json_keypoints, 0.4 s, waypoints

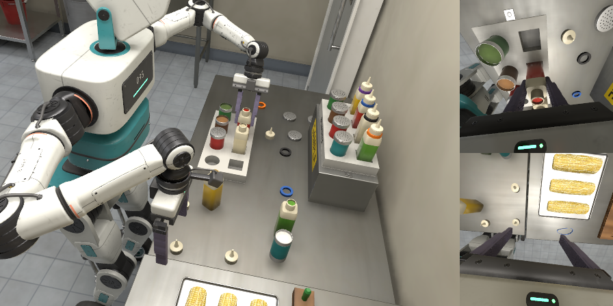R 360 -344 1057, 0 0 -100, 0 -100 0, 128. L 423 289 948, 2 -37 -93, 100 6 0, 48. Base. Camera 526 -849 1780, -9 75 -66, 97 21 11
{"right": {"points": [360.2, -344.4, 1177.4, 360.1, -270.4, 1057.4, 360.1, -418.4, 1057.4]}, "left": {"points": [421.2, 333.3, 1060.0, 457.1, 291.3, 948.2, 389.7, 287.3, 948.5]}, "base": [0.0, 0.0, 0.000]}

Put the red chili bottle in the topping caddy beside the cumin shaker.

{"right": {"points": [360.0, -344.7, 1177.4, 359.9, -270.6, 1057.4, 359.9, -418.6, 1057.4]}, "left": {"points": [421.3, 333.3, 1052.2, 463.7, 291.7, 940.4, 383.3, 286.9, 940.7]}}
